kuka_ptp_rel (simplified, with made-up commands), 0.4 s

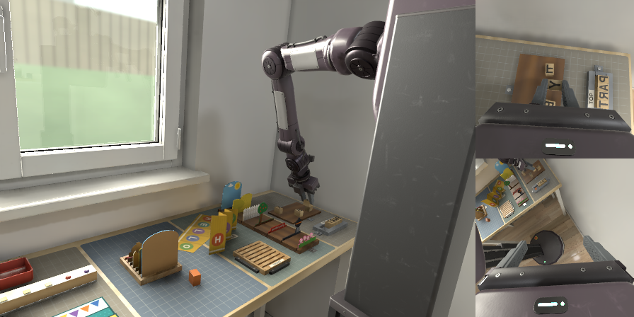R joints -13 129 26 132 -28 42 -72, 373 -113 470, 0 54 -84, 93 -31 -19, 110. L joints 50 90 -117 90 10 -6 -83, 351 562 71, 55 9 -83, 16 -99 0, 27. Torso joints 867. Base. Camera -612 -185 486, 60 76 -23, 79 -60 9

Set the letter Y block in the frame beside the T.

R: PTP_REL {A1 -0.10, A2 0.08, A3 0.06, A4 -0.04, A5 0.06, A6 -0.02, A7 0.04}
L: PTP_REL {A1 -3.66, A2 0.45, A3 -0.52, A4 13.11, A5 4.82, A6 -11.51, A7 -4.61}
L: GRIP(15.7)
